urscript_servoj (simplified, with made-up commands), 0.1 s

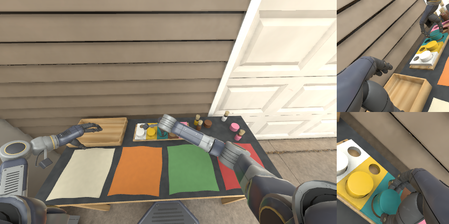R joints 12 48 -72 81 16 -73 55, 541 22 66, 0 1 -100, 99 14 0, 47, tips 15 15 124, 24 77 126, 6 77 125, -10 42 56, -22 41 51. L joints 96 43 -66 88 96 -77 -66, 442 387 152, 32 -27 -91, -69 58 -42, 96, tips 15 12 123, 21 -106 124, 4 -106 125, -13 -107 122, -28 -104 102. Torso joints 610. Base. Camera 114 -1 673, 70 -3 -72, -4 -100 0
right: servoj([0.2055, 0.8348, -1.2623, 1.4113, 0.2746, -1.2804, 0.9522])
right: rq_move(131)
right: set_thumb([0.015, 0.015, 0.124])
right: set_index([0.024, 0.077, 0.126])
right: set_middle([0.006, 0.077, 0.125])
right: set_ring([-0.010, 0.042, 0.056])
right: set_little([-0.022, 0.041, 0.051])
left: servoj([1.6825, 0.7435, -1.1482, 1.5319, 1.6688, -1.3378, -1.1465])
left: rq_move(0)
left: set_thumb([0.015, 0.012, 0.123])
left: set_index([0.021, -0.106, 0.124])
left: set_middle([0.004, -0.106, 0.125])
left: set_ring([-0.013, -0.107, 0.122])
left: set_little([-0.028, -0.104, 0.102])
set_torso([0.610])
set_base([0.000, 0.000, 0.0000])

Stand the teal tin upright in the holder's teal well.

right: servoj([0.2045, 0.8289, -1.2650, 1.4045, 0.2679, -1.2723, 0.9542])
right: rq_move(171)
right: set_thumb([0.016, 0.034, 0.121])
right: set_index([0.023, 0.068, 0.124])
right: set_middle([0.006, 0.068, 0.123])
set_base([0.000, 0.000, -0.0001])
